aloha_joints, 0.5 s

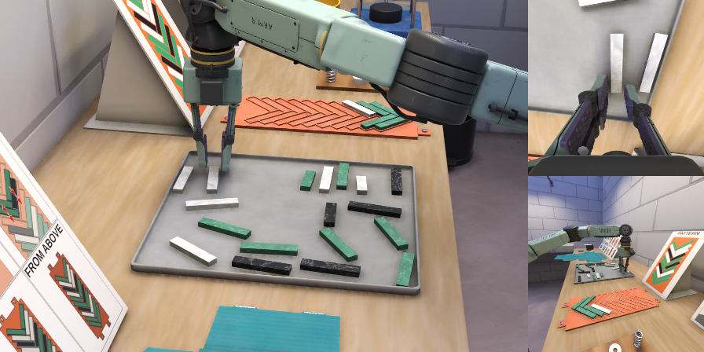R joints -42 111 91 79 69 93 43, 805 5 35, 0 1 -100, 99 16 0, 21. Torso joints 544. Base. Camera 564 1111 586, 13 -88 -46, -99 -15 1
[-0.728, 1.941, 1.596, 1.383, 1.209, 1.616, 0.756, 0.18, 0.544, 0.000, 0.000, 0.000]

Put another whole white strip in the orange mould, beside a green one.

[-0.733, 1.928, 1.600, 1.395, 1.214, 1.602, 0.760, 0.18, 0.544, 0.000, 0.000, 0.000]
